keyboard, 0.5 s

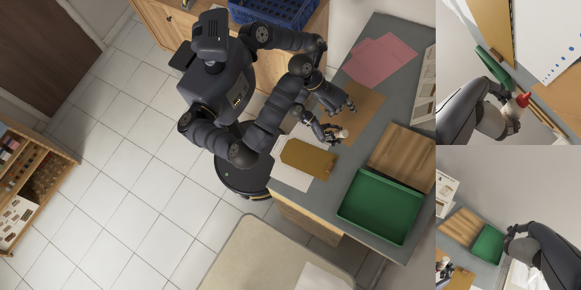R 106 1103 544, 0 100 0, 84 0 -55, 0, tips 33 80 95, 29 110 123, 6 39 69, -10 37 63, -22 37 58. L 157 1574 633, 97 22 -4, 12 -33 94, 33, tips 16 -20 125, 23 -68 126, 7 -68 125, -10 -43 56, -22 -42 51. Base. Camera 2454, -23 90 37, 97 25 0

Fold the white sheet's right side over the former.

R> thumb -1 -3 2 index -1 -2 1 middle 0 1 -4 ring 0 1 -4 little 0 0 -1 L> d1 f22 w1 x15
